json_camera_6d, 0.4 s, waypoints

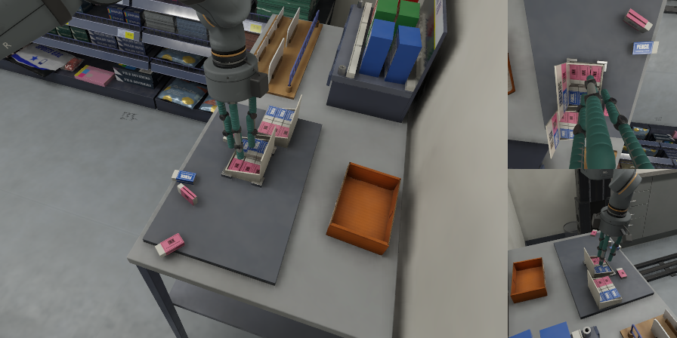R -29 -52 771, 7 74 67, -88 37 -31, 37. Camera 1483, 4 -62 -78
{"arm": {"position": [-0.029, -0.052, 0.771], "rotation": [0.473, 0.565, -0.677, -0.878, 0.367, -0.308], "gripper": 0.037}}

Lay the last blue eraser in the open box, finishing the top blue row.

{"arm": {"position": [-0.097, -0.029, 0.747], "rotation": [0.947, 0.163, -0.278, -0.309, 0.704, -0.639], "gripper": 0.040}}
